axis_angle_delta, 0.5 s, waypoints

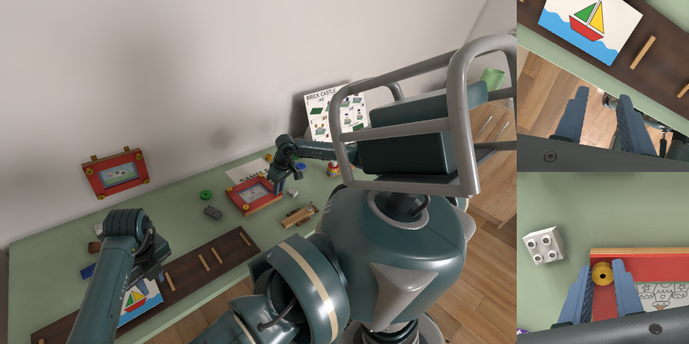R 453 -116 42, 1 1 -100, -24 97 1, 21. L 298 404 132, -1 0 -100, 31 -95 -1, 31. Base. Camera -73 397 726, 61 -47 -64, -58 -81 5

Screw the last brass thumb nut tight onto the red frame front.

right position: -0.1 0.1 -0.2; rotation: 0.01 0.01 -1.00 68.7; gripper: 1.7
left position: 0.0 0.0 0.0
base: 0.0 0.0 0.0
